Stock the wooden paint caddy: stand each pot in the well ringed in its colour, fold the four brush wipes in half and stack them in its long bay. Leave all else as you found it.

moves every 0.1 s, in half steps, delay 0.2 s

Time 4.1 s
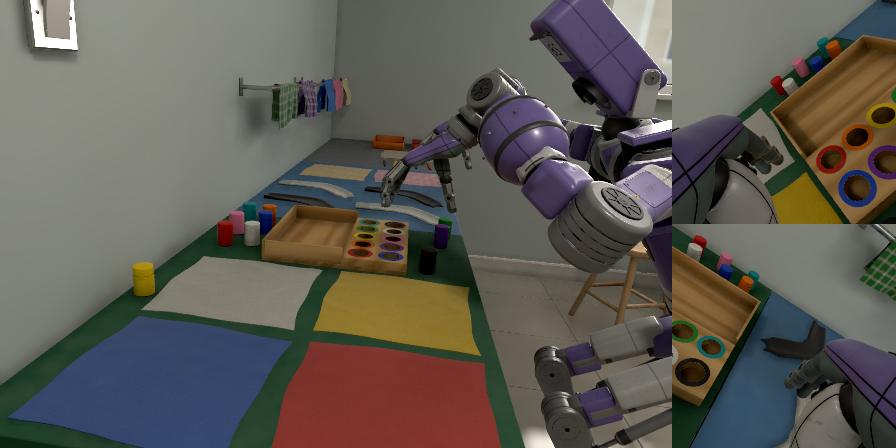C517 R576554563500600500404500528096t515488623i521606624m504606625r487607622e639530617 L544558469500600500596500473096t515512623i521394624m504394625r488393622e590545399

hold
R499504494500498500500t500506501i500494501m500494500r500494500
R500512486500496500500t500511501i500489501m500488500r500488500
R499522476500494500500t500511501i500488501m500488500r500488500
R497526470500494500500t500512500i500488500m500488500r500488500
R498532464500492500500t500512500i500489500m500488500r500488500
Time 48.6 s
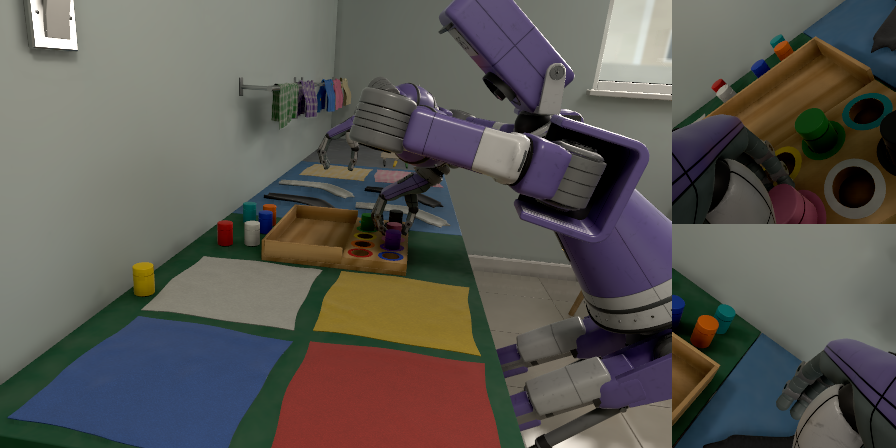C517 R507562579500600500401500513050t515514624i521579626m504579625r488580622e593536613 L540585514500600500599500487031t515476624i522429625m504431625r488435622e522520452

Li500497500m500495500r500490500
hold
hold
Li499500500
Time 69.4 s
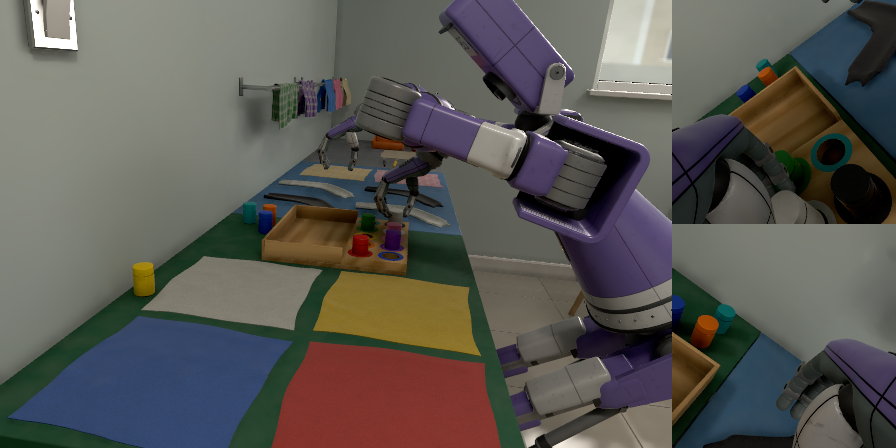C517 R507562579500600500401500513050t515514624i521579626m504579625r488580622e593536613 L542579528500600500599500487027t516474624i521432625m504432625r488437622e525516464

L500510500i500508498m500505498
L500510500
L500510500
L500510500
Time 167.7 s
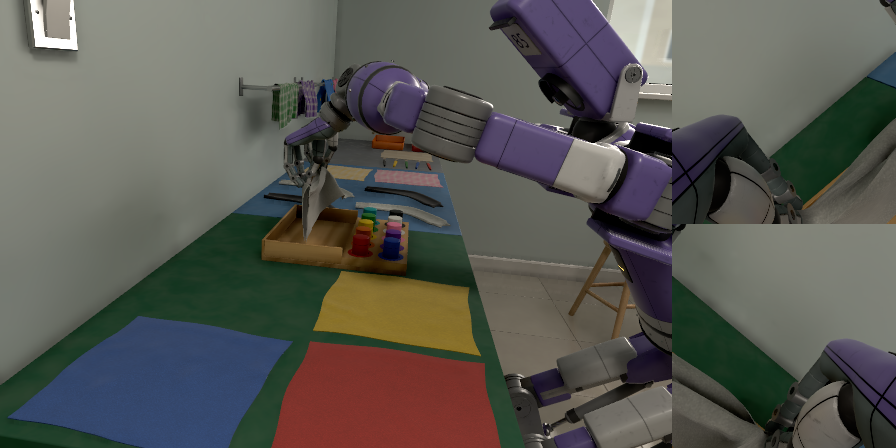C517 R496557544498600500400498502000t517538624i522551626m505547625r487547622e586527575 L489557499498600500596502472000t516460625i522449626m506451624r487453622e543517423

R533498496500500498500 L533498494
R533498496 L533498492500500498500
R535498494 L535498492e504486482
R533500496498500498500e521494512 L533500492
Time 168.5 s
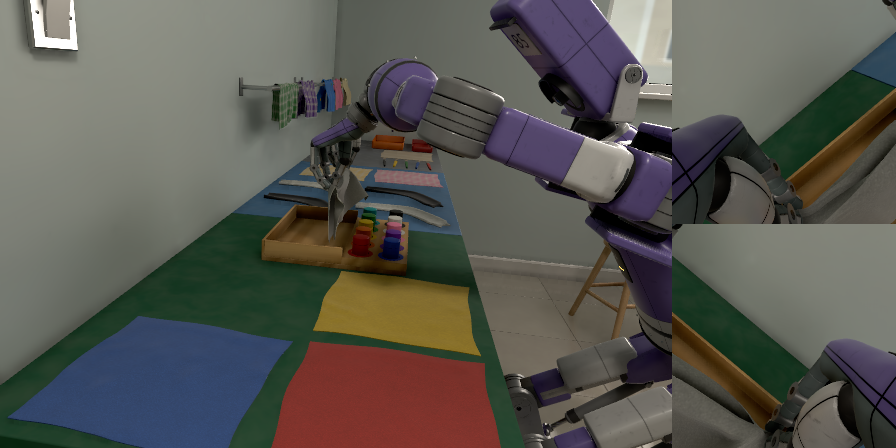C517 R509557542500600500400500502000t517538624i522551626m505547625r487547622e595527581 L503557496500600500596500472000t516460625i522449626m506451624r487453622e544514416

R516526498 L519526496
R510528499 L510528497
R502530500 L500530498
R492528501 L490528501
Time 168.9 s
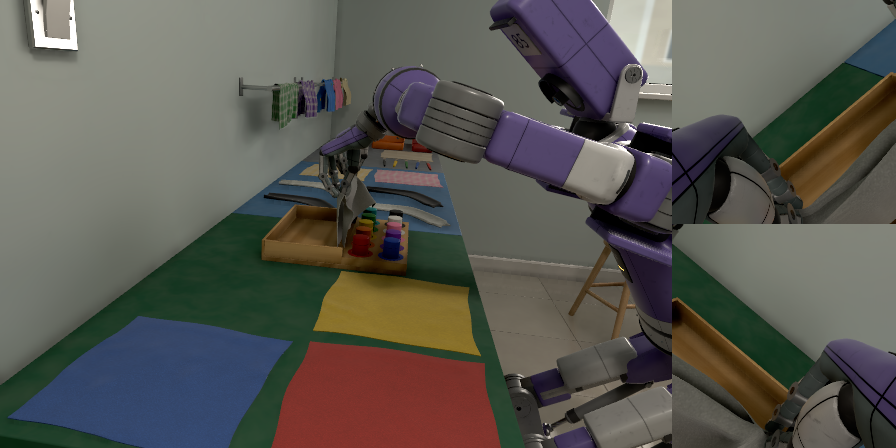C517 R513561541500600499400500502000t517538624i522551626m505548625r487547622e598528583 L507561496500600500596500472000t516460625i522449626m506451624r487453622e544516414

R483526504 L484526502
R477526503 L479524504
R475522505 L473520503
R473518505 L471520503
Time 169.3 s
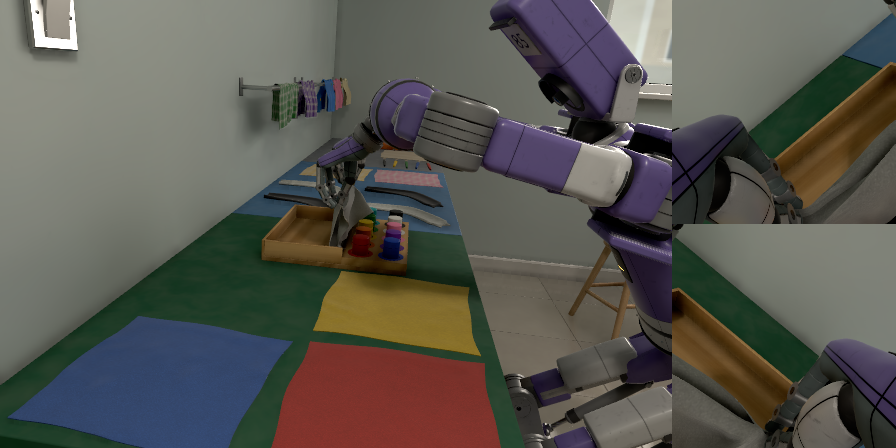C517 R512567541500600499400500502000t517538624i522551626m505548625r487547622e598531583 L505567496500600500596500473000t516460625i522449626m506451624r487453622e543519414

R473516505 L471518503
R475516503 L475514503
R477514503 L477512503
R481510504 L482510502
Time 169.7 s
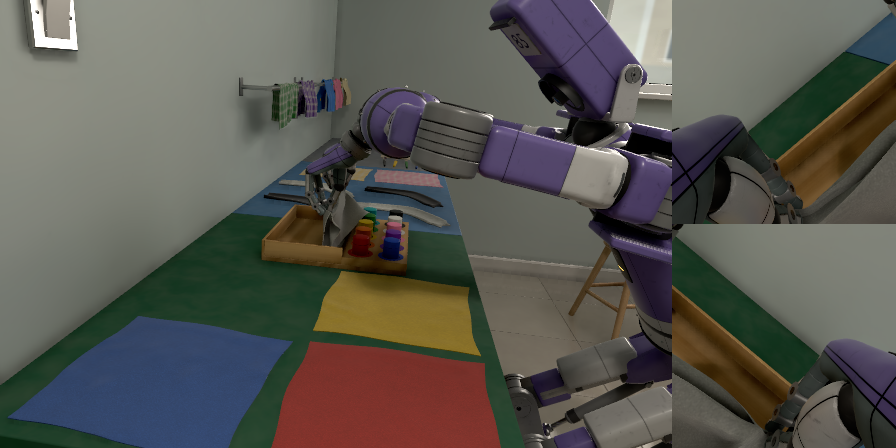C517 R506571542500600499400500502000t517538624i522551626m505548625r487547622e595532581 L499570497500600500596500472000t516460625i522449626m506451624r487453622e542522416

R490506503 L488506503
hold
R500500502
L500500498
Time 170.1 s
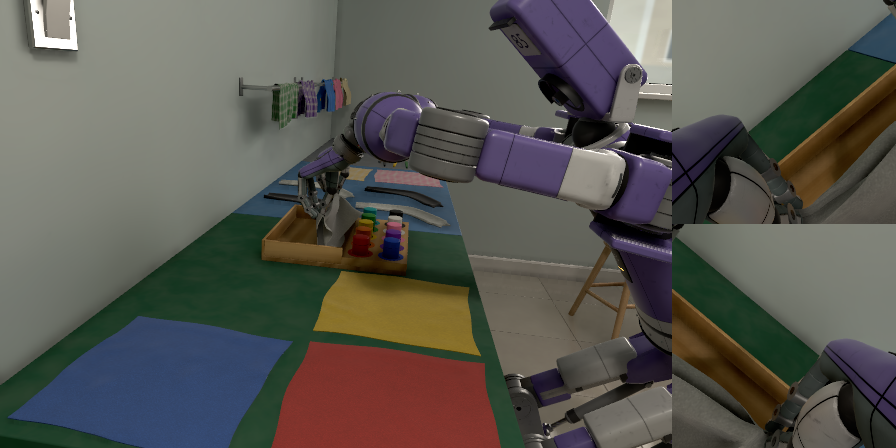C517 R503572543500600499400500502000t517538624i522551626m505548625r487547622e592533580 L496572497500600500596500472000t516460625i522449626m506451624r487453622e542524418

hold
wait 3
R492506501 L492506501
R486510502e491496493 L484510502e500498504
R479516504 L477516503e499506512
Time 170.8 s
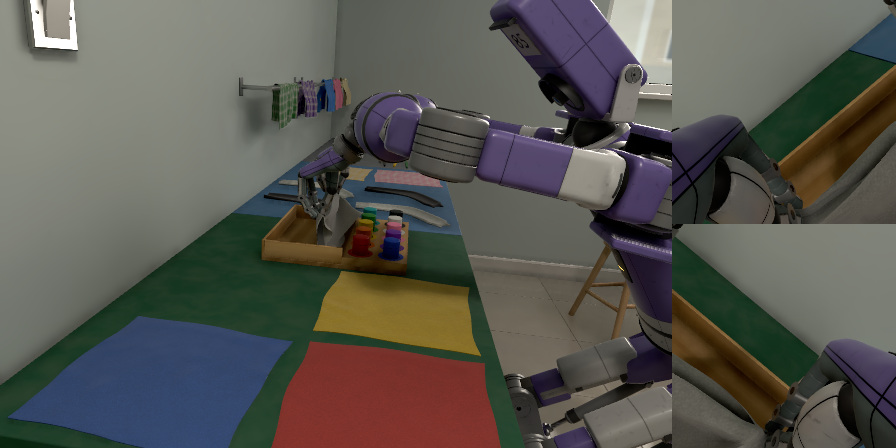C517 R503572543500600499400500502000t517538624i522551626m505548625r487547622e592533580 L496572497500600500596500472000t516460625i522449626m506451624r487453622e542524418

R477514503 L477514503e499510510
R477518503 L478518501e499510508
R477516503 L478516501e499510510
R479518504 L477518503e499514512
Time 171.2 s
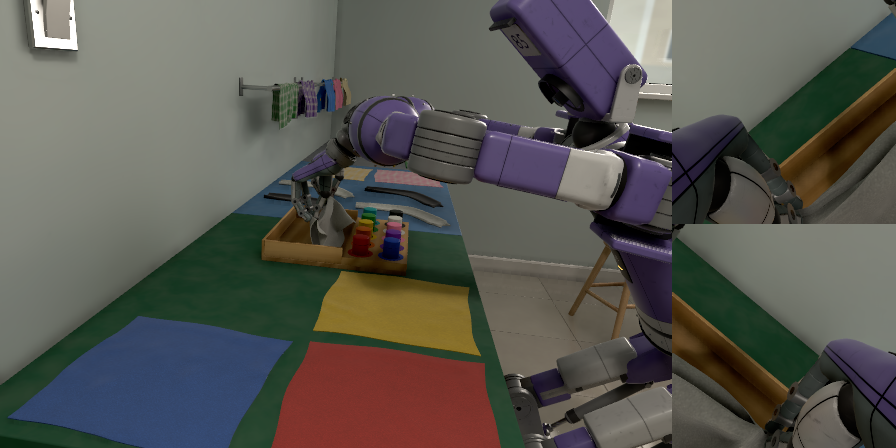C517 R499575543500600499400500502000t517538624i522551626m505548625r487547622e590533579 L492575498500600500596500472000t516460625i522449626m506451624r487453622e542525419

R477518505 L477518503e498512514
R479522504 L480522502
R481520504 L482520502
R481520504 L481520504
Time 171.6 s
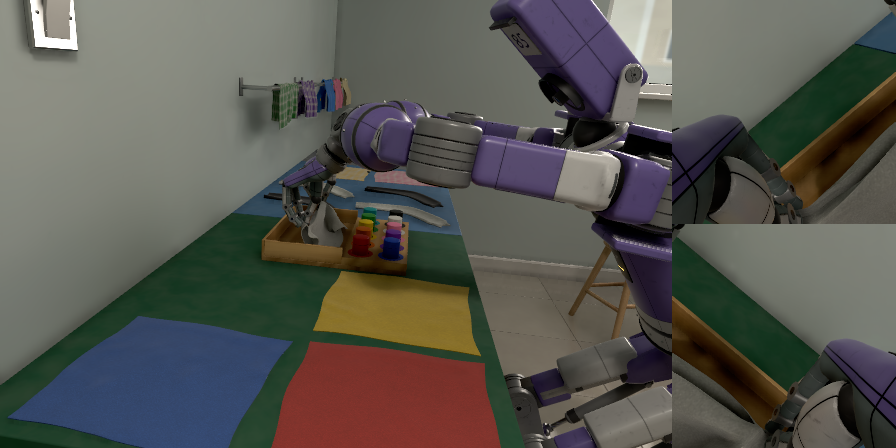C517 R495579544500600499400500502000t517538624i522551626m505548625r487547622e587535576 L488579499500600500596500472000t516460625i522449626m506451624r487453622e541528422

R481520504 L481520504
R486522502 L484522502
R490522503 L488520501
R494520501 L494518501
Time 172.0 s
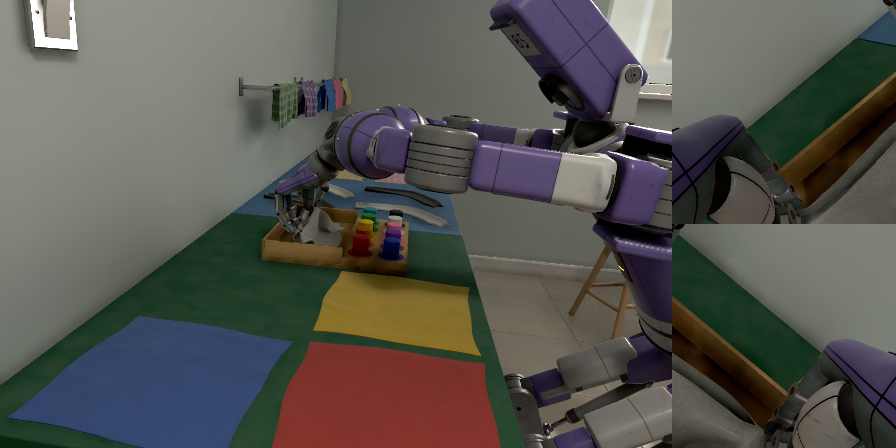C517 R491583544500600499400500502000t517538624i522551626m505548625r487547622e584537574 L484583499500600500596500472000t516460625i522449626m506451624r487453622e541530424

R496518502 L498518500
R498516500 L500518498
R500512500 L500514498
hold
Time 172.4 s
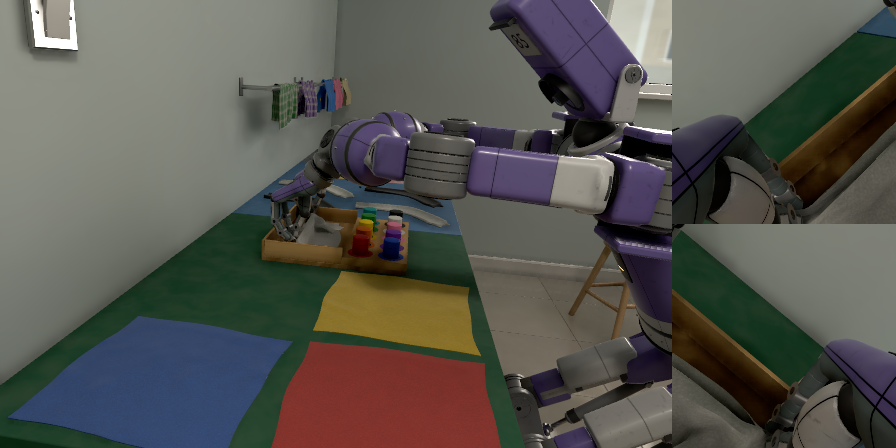C517 R489587545500600499400500502000t517538624i522551626m505548625r487547622e583539573 L482587500500600500596500472000t516460625i522449626m506451624r487453622e541533426

hold
L498500500
hold
hold
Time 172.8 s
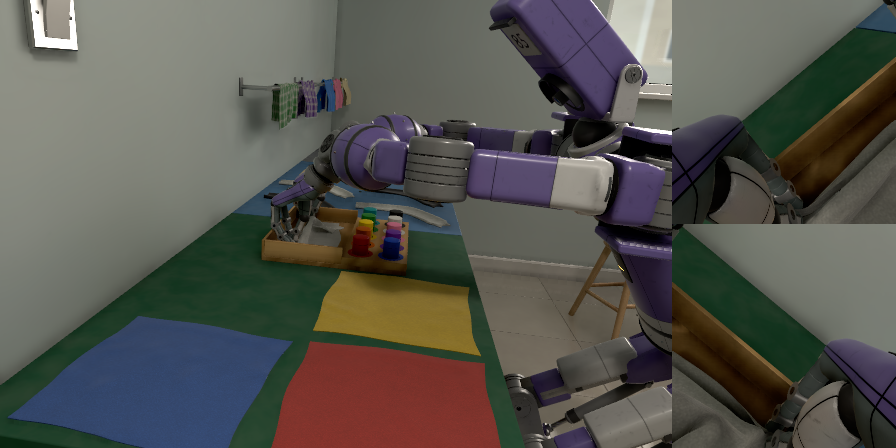C517 R489589545500600499400500502000t517538624i522551626m505548625r487547622e583539573 L482588499500600500596500472000t516460625i522449626m506451624r487453622e541534425

R502504500t504540478 L502502500t505458476r500499500
Rt502530486i497482491m500496496r500505500 L502504500t503469484i497518491m499505496r500495500
R502504500t500509496i499502499m499508499r499514501 L502504498t500492496i499500498m499493500r499486501
R502504500t498492500i499510499m499517501r500516500 L502504498t499509499i499486500m499486500r500484500
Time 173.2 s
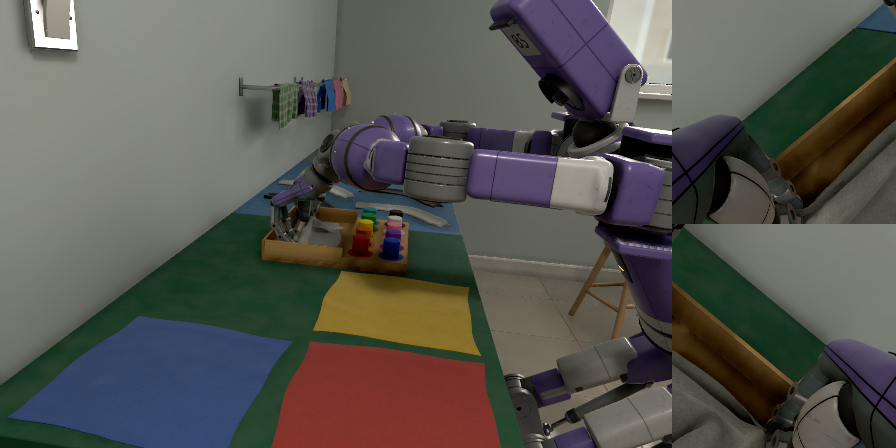C517 R489589545500600499400500502000t517538624i522551626m505548625r487547622e583539574 L482589500500600500596500472000t516460625i522449626m506451624r487453622e541534426

Rt498488501i499514499m500516501r501510499 Lt499513500i499486499m499484501r501490500
Rt499485502i499513499m500511501r501507499 Lt499515501i499487499r501493499
Rt500494501i500506500m500504500 Lt500507501i500495500m500495501r500496500
R498498500m500503500 L500496502t500501500i500500501
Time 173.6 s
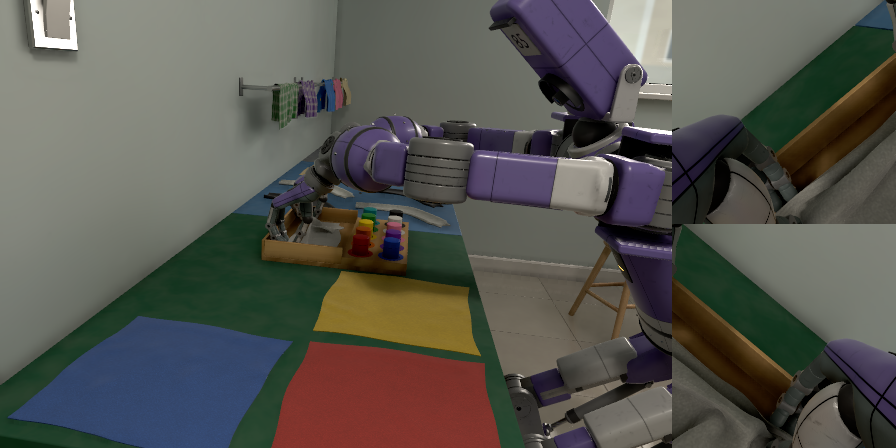C517 R490589545500600500400500502017t515531624i521563625m504563625r488562621e584540574 L483589499500600500596500472017t515469624i521436625m504437624r488438622e541534425

R496492500t500501500i500498501 L498492502
R496484500m500502501 L496486502t500499500i500502500
R494476501i500499500m500502501 L492478501
R492472501m500500501 L492470501m500501500
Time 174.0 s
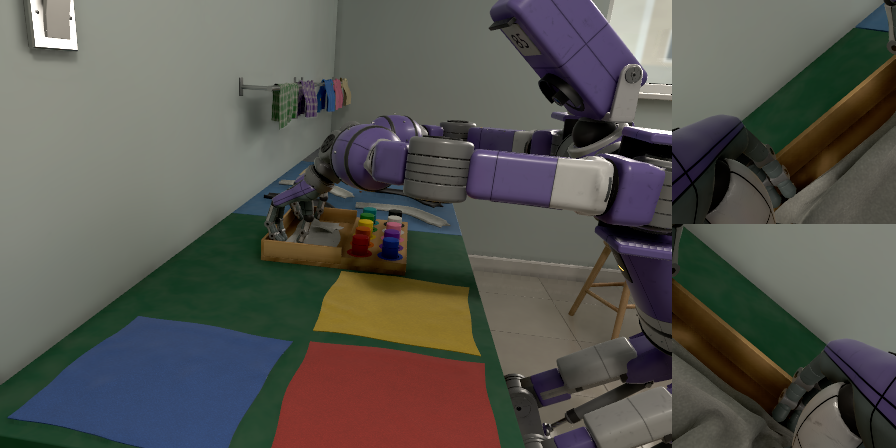C517 R489588545500600500400500502023t515528625i521566626m504566625r488566621e583540574 L483588499500600500596500472023t515472624i521434626m504434625r487434622e541534425

R492464501m500499500 L494464501
R494460501 L494460499
R498456500e496474498 L498456500e504474500
R502452498 L502452500e504470498
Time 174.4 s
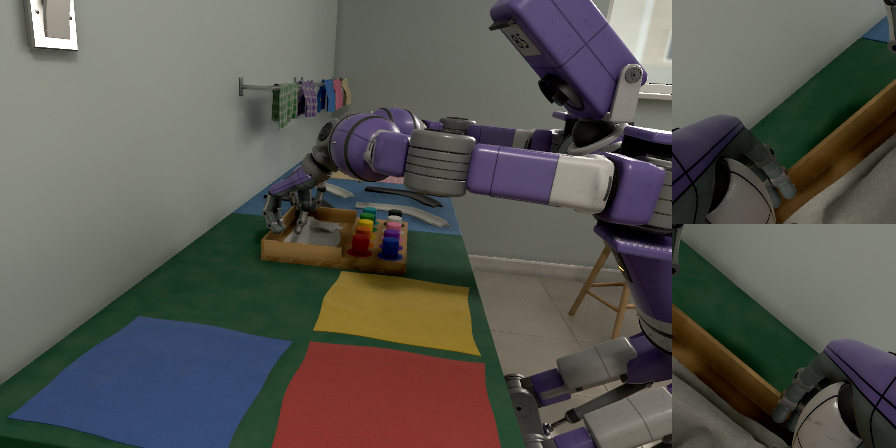C517 R488582545500600499400500502023t515528625i521565625m504566626r488566621e582538573 L481582500500600500596500472022t515472624i521435625m504435625r487434622e541532426

R508450499 L508450499e502472498
R512452499 L512452499e502476496
R512460499 L512460497e503478492
R510470499 L510470497e503478494
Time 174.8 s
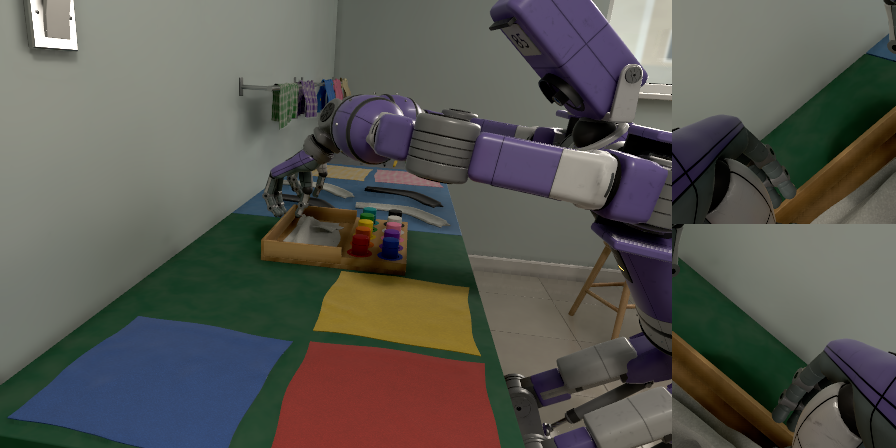C517 R489573545500600500400500502023t515528625i521565625m504566626r488566621e582533573 L482572499500600500596500472022t515472624i521435625m504435625r487434622e542526426

R506486499 L506488497e500492496
Le500500498
L500500500
hold
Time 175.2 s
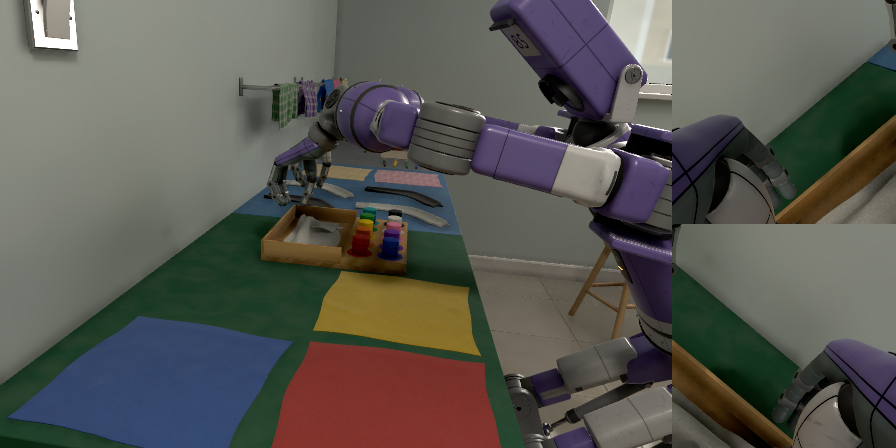C517 R491567545500600500400500502023t515528625i521565625m504566626r488566621e584530573 L484567499500600500596500472022t515472624i521435625m504435625r487434622e542523425

hold
hold
L500500502
L500498502
hold
